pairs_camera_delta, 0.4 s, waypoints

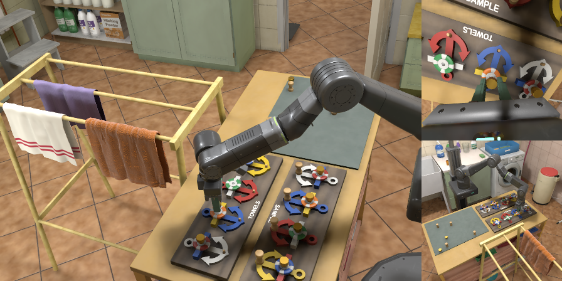R 19 189 1388, 12 76 64, -4 65 -76, 24. Base. Camera 1109, -12 -76 -64

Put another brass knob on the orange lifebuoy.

position x=+2 y=+0 z=+3 rotation rx=+0.0 ry=+0.0 rz=+0.1 grip=-4 | base forward=+0 left=-1 turn_left=+0.0
